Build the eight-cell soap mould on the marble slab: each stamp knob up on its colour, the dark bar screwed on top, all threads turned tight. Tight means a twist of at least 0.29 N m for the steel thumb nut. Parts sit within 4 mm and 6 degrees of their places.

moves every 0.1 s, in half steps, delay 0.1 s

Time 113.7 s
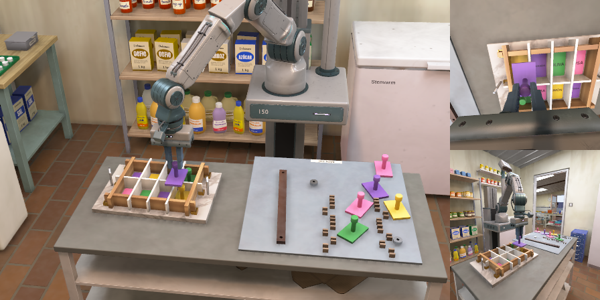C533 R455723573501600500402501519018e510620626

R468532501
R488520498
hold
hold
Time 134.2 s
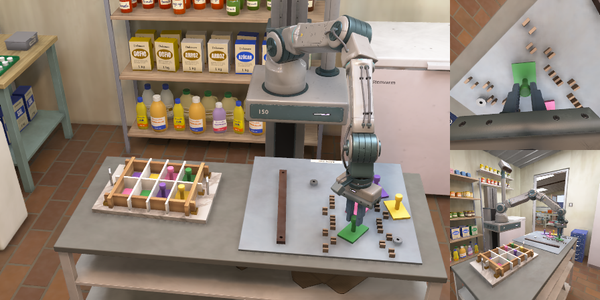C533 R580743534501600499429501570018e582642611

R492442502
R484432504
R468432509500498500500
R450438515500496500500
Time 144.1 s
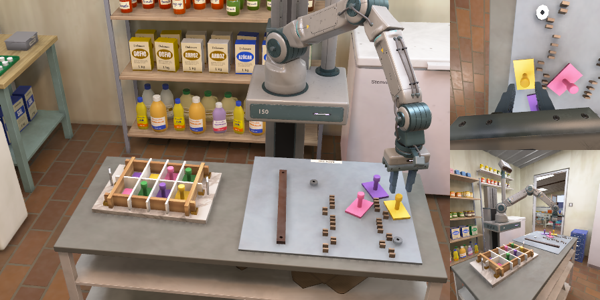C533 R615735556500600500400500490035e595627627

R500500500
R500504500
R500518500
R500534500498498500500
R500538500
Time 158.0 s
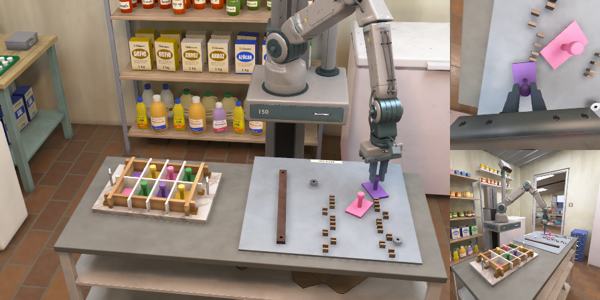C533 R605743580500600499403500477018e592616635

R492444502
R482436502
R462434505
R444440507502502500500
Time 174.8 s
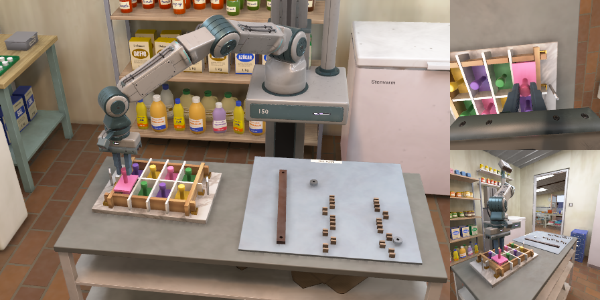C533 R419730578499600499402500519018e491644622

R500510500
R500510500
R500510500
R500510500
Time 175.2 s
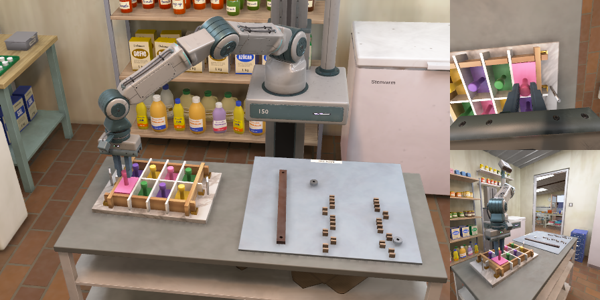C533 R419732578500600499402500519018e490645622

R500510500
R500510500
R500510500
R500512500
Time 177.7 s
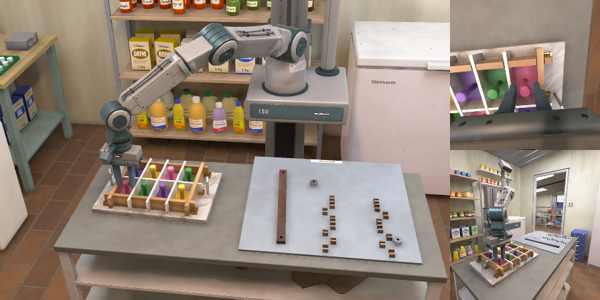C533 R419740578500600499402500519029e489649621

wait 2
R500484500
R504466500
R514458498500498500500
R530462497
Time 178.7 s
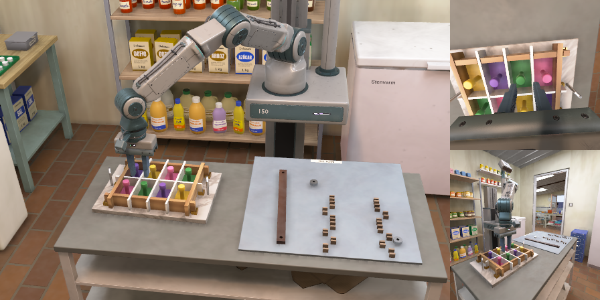C533 R434730577499600499402500519029e499636621

R632492485502496500500e590442492
R634492485e590450494
R632496485500496498500e586456498
R632498485500496498500e580460504
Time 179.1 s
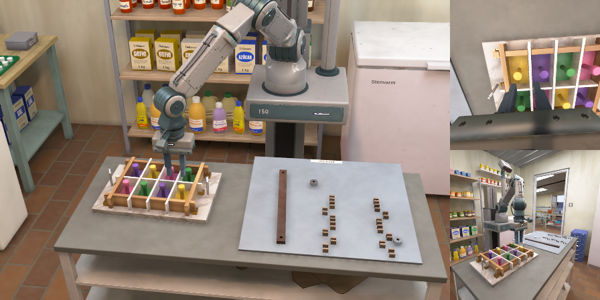C533 R461729573499600499401499516029e517623620

R632500485
R634502485502496500500
R632504487500496500500
R632508485
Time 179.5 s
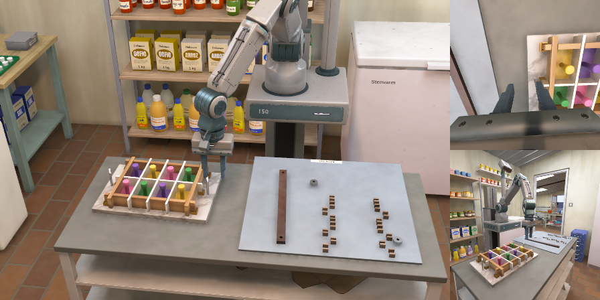C533 R489729571500600500401500514039e533615621

R632512485500498500500
R630518486500496500500e574498501
R620524486
R608532488
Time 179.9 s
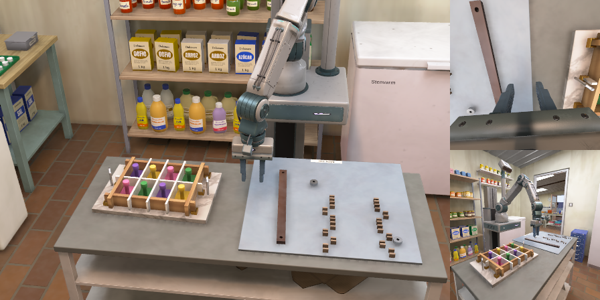C533 R516732568499600499401500512039e548613622

R586540490
R566546495
R540544495500498498500
R518538498
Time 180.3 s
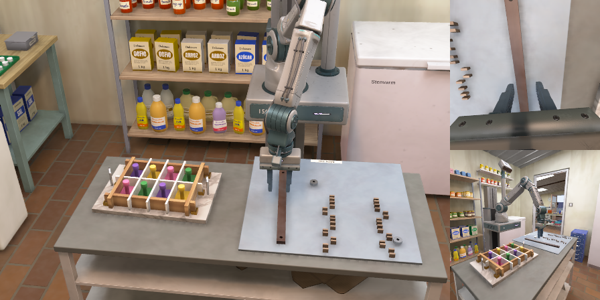C533 R533740566500600499401500512039e558616620

R506522498
hold
hold
hold
R498518500
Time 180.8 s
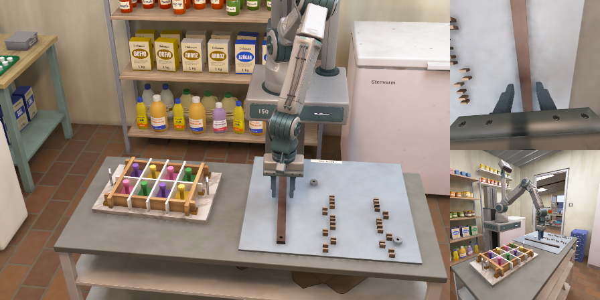C533 R534744566500600499401500511039e559619618

R498536500
R500540500
R502532502
R500518500
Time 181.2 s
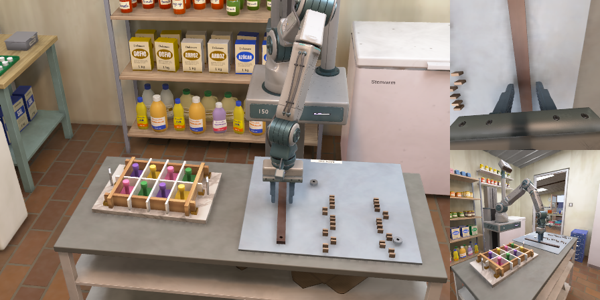C533 R534750566500600499401500511039e558622615

hold
hold
R500498500500500500461
hold
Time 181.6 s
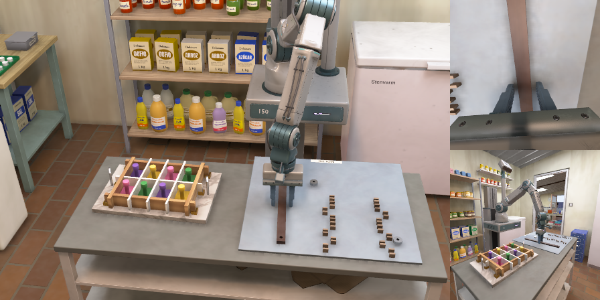C533 R534752566500600499401500511039e557624614

hold
hold
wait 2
R500482502
R498464502
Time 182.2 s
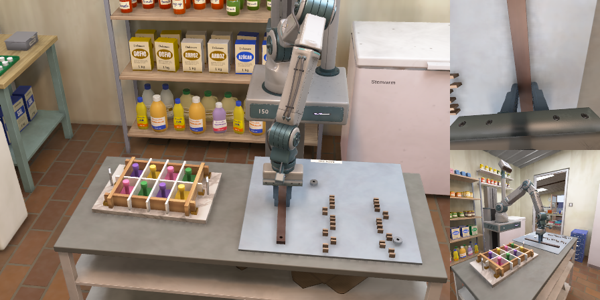C533 R534752566500600499401500511023e557624614

R490442502500498500500
R478432504500496500500e503462530
R460430509500490500500e489462530
R440438513500484500500
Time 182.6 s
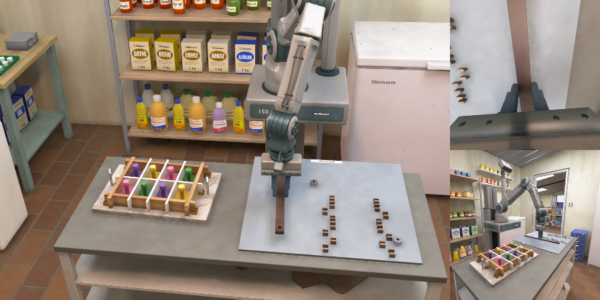C533 R532742566500600499400500509023e557617619

R414448518500472500500
R396456522500460500500
R382468524502444500500
R372478526502434500500
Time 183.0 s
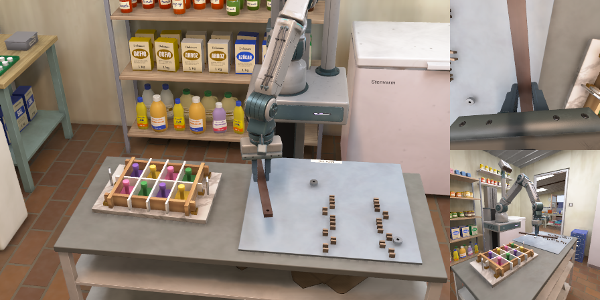C533 R516731570500600499401500490023e548610624

R367486529500426500500
R365490531498420500500
R365496529498418502500e408512516
R365498529500420502500e410518516
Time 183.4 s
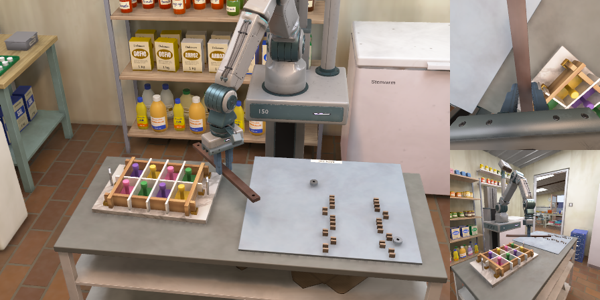C533 R489727575500600500419500442023e528610628

R367502529500426500500e408524518
R365502529500432500500e408530520
R374508526498446500500e416534518
R390512522498460502500
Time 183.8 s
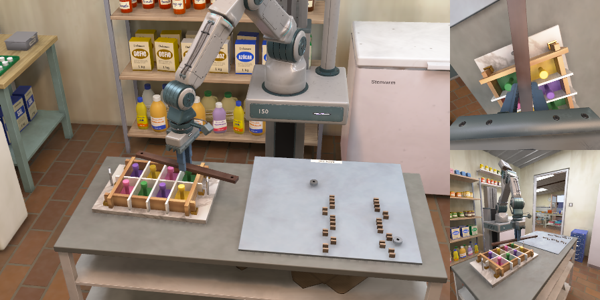C533 R460727581500600500460500408023e508615631

R422518517500474502500
R452518511500486502500
R478512504
hold
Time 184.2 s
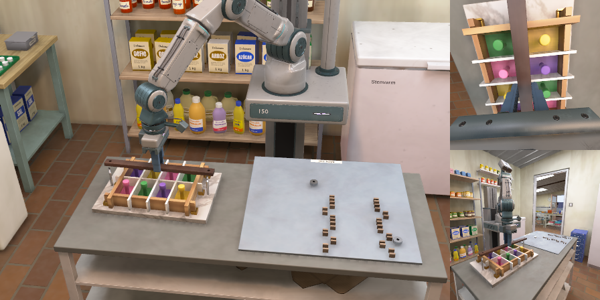C533 R443731585499600500480499402023e497621633

R500500500500500500500
R502498500
hold
R500500498
R500504498
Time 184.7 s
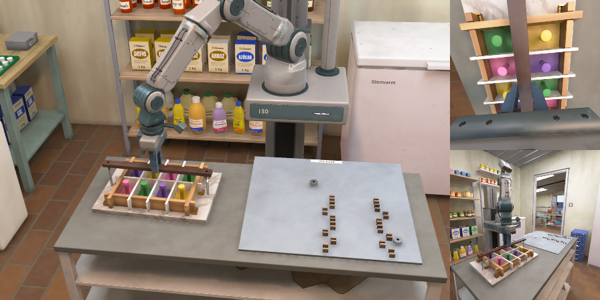C533 R442731585499600499481499402023e496622633

R500506500
R500506500
R500508500
R500510500
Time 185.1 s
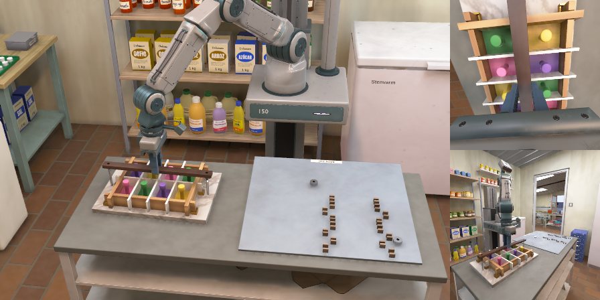C533 R442733585499600500481499402023e496622633

R500510500
R500510500
R500510500
R500510500
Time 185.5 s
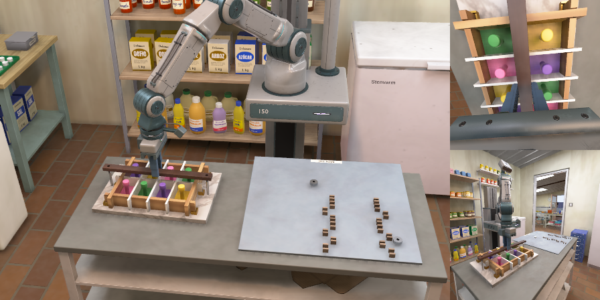C533 R442735585499600500481499402023e495624632

R500510502
R500510500
R502510500
R500510500
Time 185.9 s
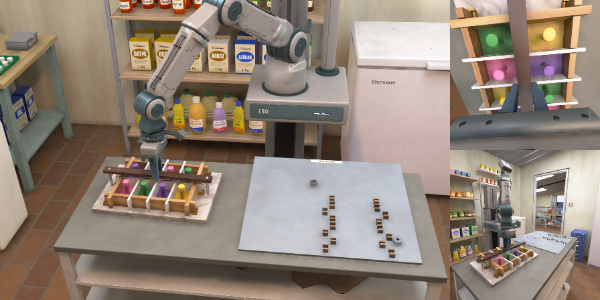C533 R442737585499600500481499402023e495625632

R500510500
R500510500
R500510500
R500510500
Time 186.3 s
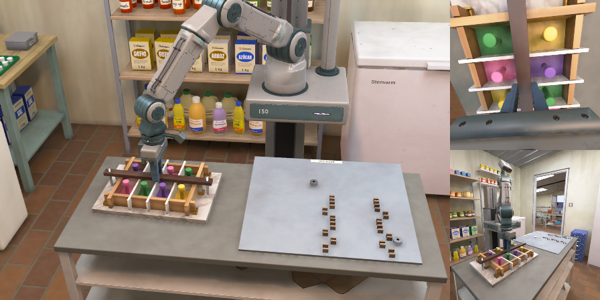C533 R442740585499600499481499402023e494626631

R500506500
hold
hold
R500500500500500500500
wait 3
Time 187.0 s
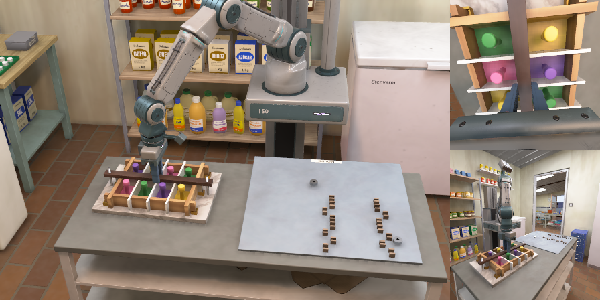C533 R442740585499600500481499402023e493627631

R500500500500500500511
hold
hold
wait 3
R502482500
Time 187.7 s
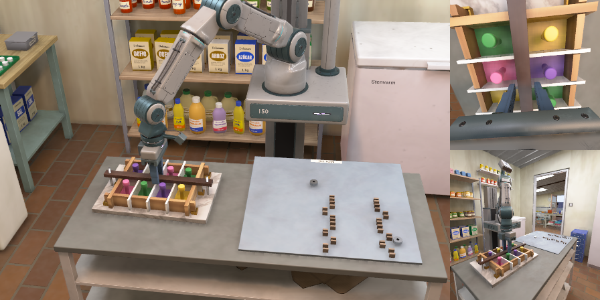C533 R442740585499600500481499402034e493627631

R506464500
R522456502
R542458503
R574462503500498500500
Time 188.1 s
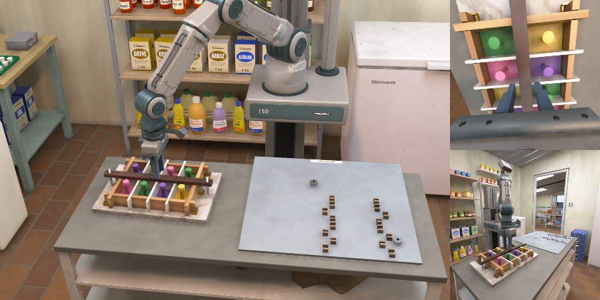C533 R444735585499600499481499402034e496623633

R600466504
R622476504500498500500
R630482506500498500506
R636488505502496500500
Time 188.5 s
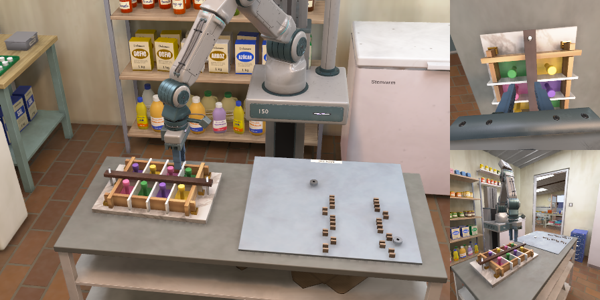C533 R463728586499600499482499402034e507611636

R636492505e576462507
R636496505500496498500e574468507
R634498505
R634500505500496500500
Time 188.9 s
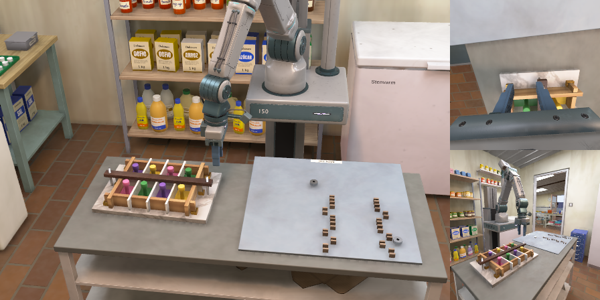C533 R491726587499600499484499401040e523603638

R636502505
R636506505
R634510505500498498500
R634516505500496498500
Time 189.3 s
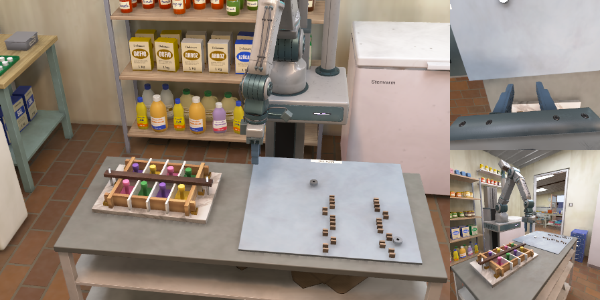C533 R519727588499600499486499401040e537598640

R632522505
R620530506
R604536504500498500500
R580544502e551524471
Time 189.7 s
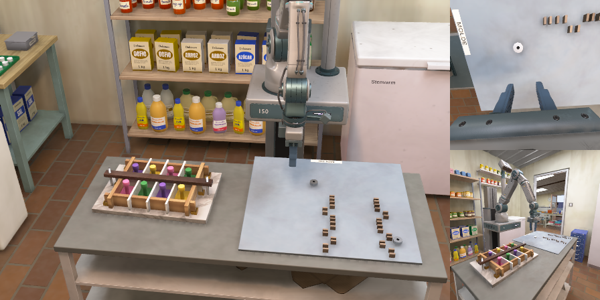C533 R546731589500600499487499401040e549599638

R560550503
R536548501
R518540502
R506524500
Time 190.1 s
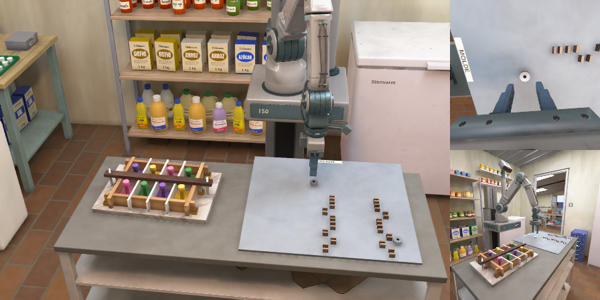C533 R560741590499600499488499401040e558604632

hold
hold
hold
R500518500
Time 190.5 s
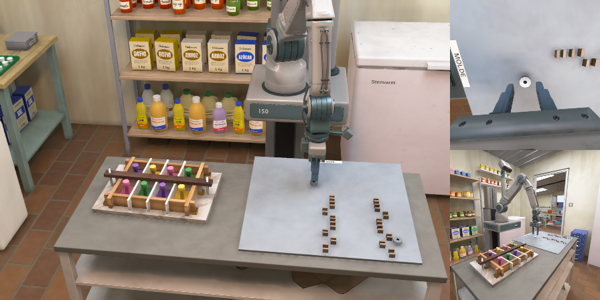C533 R561744590500600499488499401040e559606630

R500534500
R500540500
R500532500
R500518500
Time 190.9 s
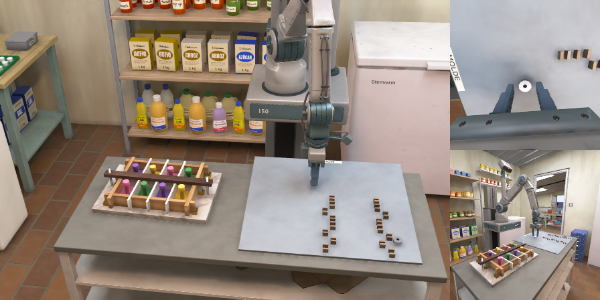C533 R561749590500600499488499401040e559610626

hold
R500500500
R500500500502500500460
hold
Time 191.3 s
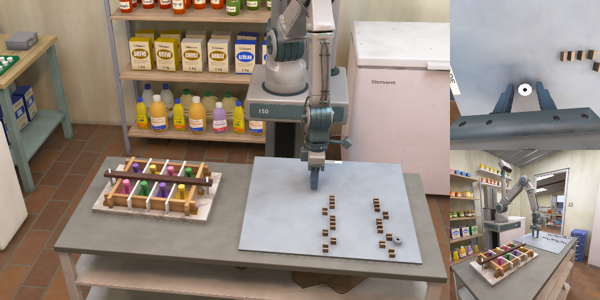C533 R561752590500600499488499401040e559612624

hold
hold
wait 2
R500482500
R498464500
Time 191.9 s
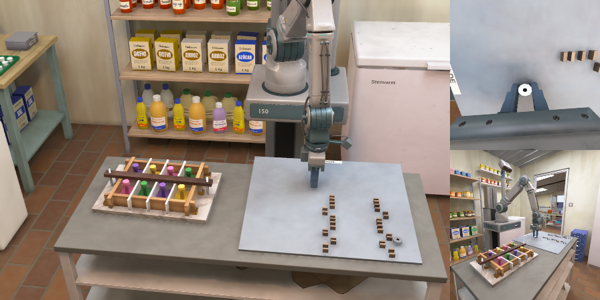C533 R561752590500600500488500401023e559612624

R490444500498498500500
R478434498500496500500
R458434493500494500500
R436442489500490500500
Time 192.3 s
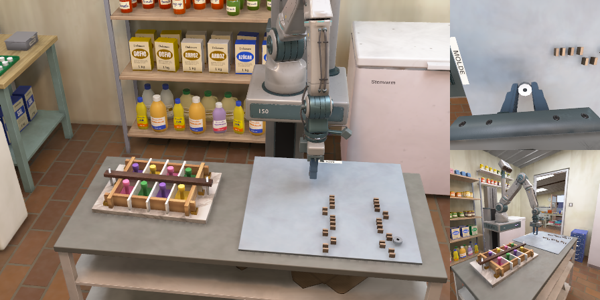C533 R559742590500600499490499401023e557605631

R410452486500482500500e446478525
R388460484500474500500e436486519
R374472482500466500500e426496509
R366484483500462500500e420506502
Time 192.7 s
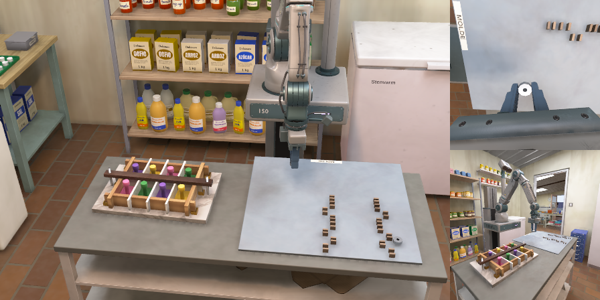C533 R541731587500600499502499400023e546600637

R364492481500458500500
R364496481500456500500
R362498479500458500500
R364500479500460502500
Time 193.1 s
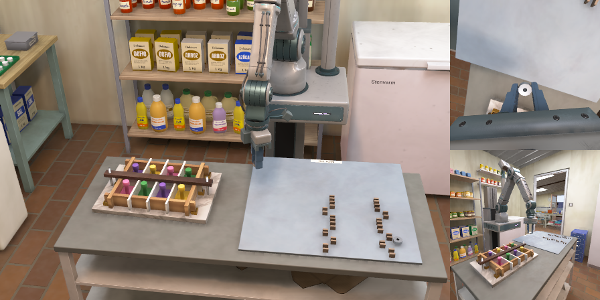C533 R513729583500600499531499405023e528602637

R374504480498468502500
R388506484498476500500
R416510490500486500500
R446512493500492500500
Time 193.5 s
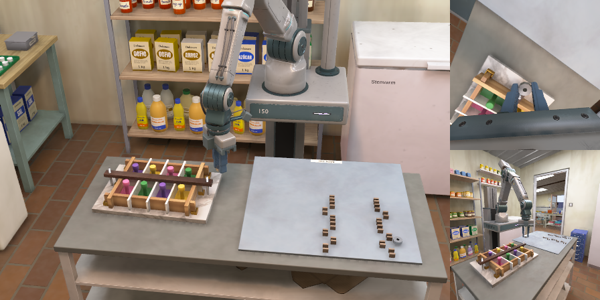C533 R487729579500600499552499415023e512608636

R478508496
R492502498
hold
hold
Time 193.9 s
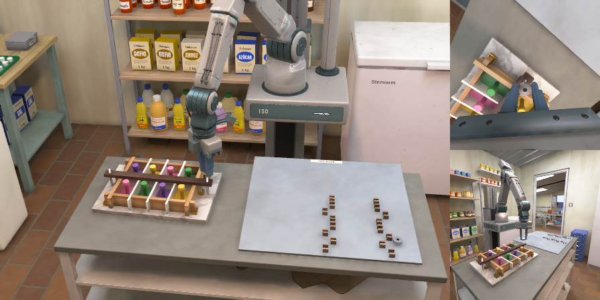C533 R479731578500600499555499417023e508611636

hold
R502502500
R502506500
R502508500
R500508500
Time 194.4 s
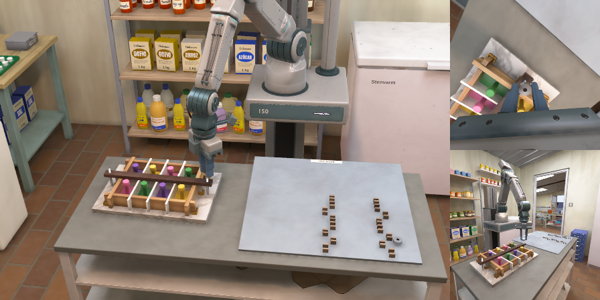C533 R480732578500600499555499417023e508611635

R500508500
R500510500
R500510500
R500510500
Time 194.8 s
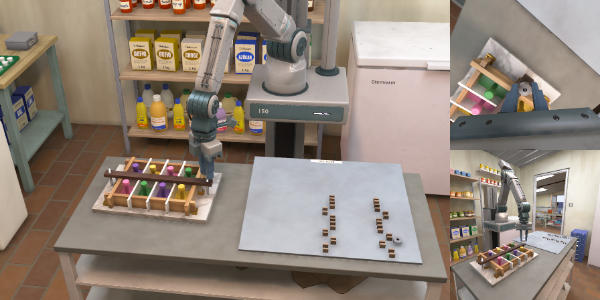C533 R480734578500600499555500417023e507612635

R500510500
R500512500
R500512500
R500510500
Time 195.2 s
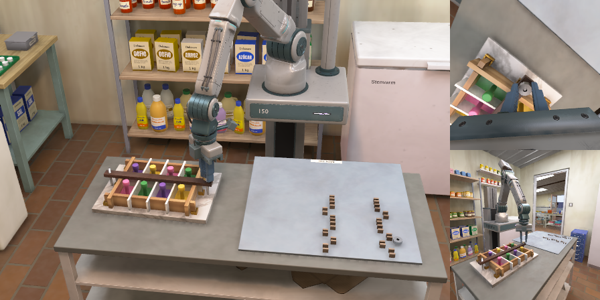C533 R480736578500600499555500417023e506614634

Re506502494
hold
hold
hold
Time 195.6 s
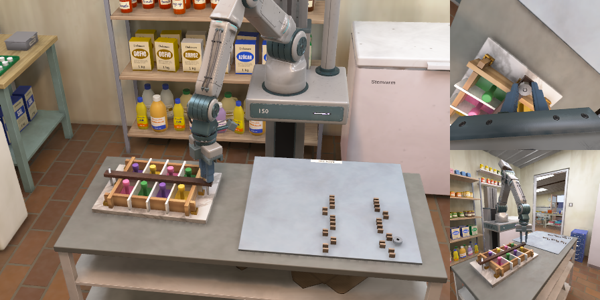C533 R480736578500600499555500417023e507614633

R500504500500528500500
R500502500500558500500
R500502500500588500500
R500502500500604500500
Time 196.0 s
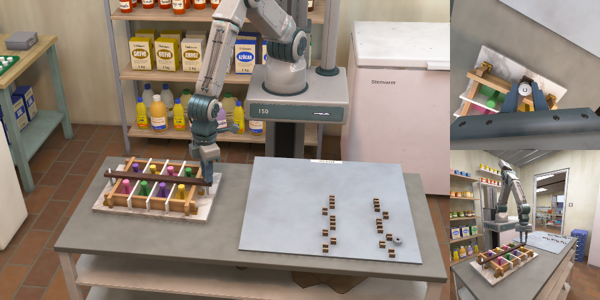C533 R480736578500600499531499405023e509614632

R500502500500612500500
R500502500500614500500
R500502500500616500500e541508473
R500502500500616500500
